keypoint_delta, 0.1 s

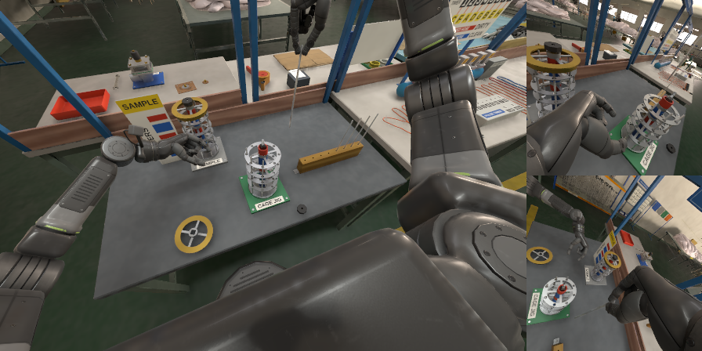R 92 170 490, -4 100 1, -97 -5 24, 0, tips 15 38 124, 17 54 126, 7 44 67, -10 41 60, -22 40 55. L -194 443 389, 81 58 -13, -15 0 -99, 29, tips 15 -16 125, 15 -76 125, 6 -44 74, -10 -40 66, -21 -39 60. Base. Head -21 54. Camera 684, 0 82 57, 100 0 0

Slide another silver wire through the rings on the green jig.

R455480486499501500498500498t501505498i501495498m500500500r500500500l500500500 L500500500t500500500i500500500m500500500r500500499l500500500 B500500500
